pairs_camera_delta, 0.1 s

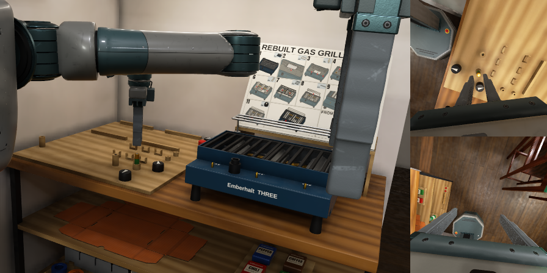R 124 16 369, -8 96 27, -29 24 -93, 128. L -202 10 1230, -8 96 28, -9 -29 95, 28. Base. Camera 468, 8 -96 -27

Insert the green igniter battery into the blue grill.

R: position x=+0 y=+0 z=+0 rotation rx=+0.0 ry=+0.0 rz=-0.1 | L: position x=+1 y=+8 z=+1 | base forward=+0 left=+0 turn_left=+0.0
